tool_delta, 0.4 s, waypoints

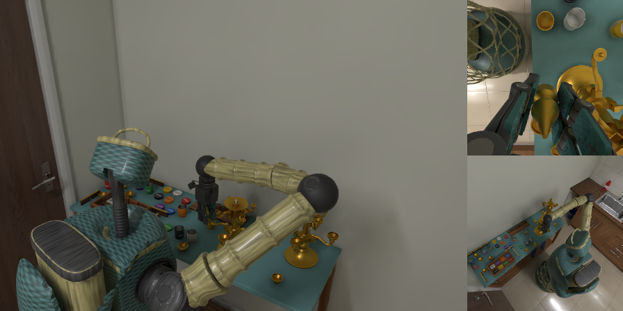R -71 941 1272, 0 100 0, 72 0 69, 26. Camera 1174, 2 46 89, 100 -4 0

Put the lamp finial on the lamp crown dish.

R474510459501500418474
